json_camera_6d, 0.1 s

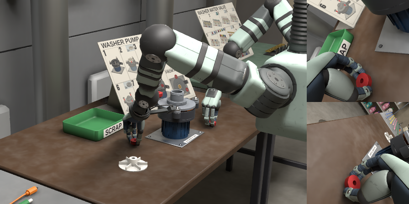R 207 71 1800, -2 95 31, -46 27 -85, 21, tips 13 21 105, 20 55 106, 5 56 105, -9 36 46. L -58 120 1619, -3 95 31, 47 29 -83, 22, tips 12 -21 104, 20 -56 106, 5 -56 106, -8 -36 47. Base. Camera 643, 3 -95 -32
{"right": {"position": [0.207, 0.071, 1.800], "rotation": [0.890, 0.156, -0.428, -0.455, 0.269, -0.849], "gripper": 0.021, "thumb": [0.013, 0.021, 0.105], "index": [0.020, 0.055, 0.106], "middle": [0.005, 0.056, 0.105], "ring": [-0.009, 0.036, 0.046]}, "left": {"position": [-0.058, 0.120, 1.619], "rotation": [0.880, -0.127, 0.457, 0.474, 0.289, -0.832], "gripper": 0.022, "thumb": [0.012, -0.021, 0.104], "index": [0.020, -0.056, 0.106], "middle": [0.005, -0.056, 0.106], "ring": [-0.008, -0.036, 0.047]}, "base": [0.000, 0.000, 0.000]}

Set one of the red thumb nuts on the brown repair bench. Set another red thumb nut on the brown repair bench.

{"right": {"position": [0.207, 0.071, 1.800], "rotation": [0.891, 0.154, -0.427, -0.453, 0.270, -0.849], "gripper": 0.007, "thumb": [0.014, 0.029, 0.103], "index": [0.020, 0.051, 0.104], "middle": [0.005, 0.053, 0.103], "ring": [-0.008, 0.035, 0.047]}, "left": {"position": [-0.058, 0.121, 1.619], "rotation": [0.880, -0.127, 0.457, 0.474, 0.289, -0.832], "gripper": 0.008, "thumb": [0.013, -0.029, 0.102], "index": [0.020, -0.052, 0.104], "middle": [0.005, -0.054, 0.104], "ring": [-0.008, -0.035, 0.048]}, "base": [0.000, 0.000, 0.000]}
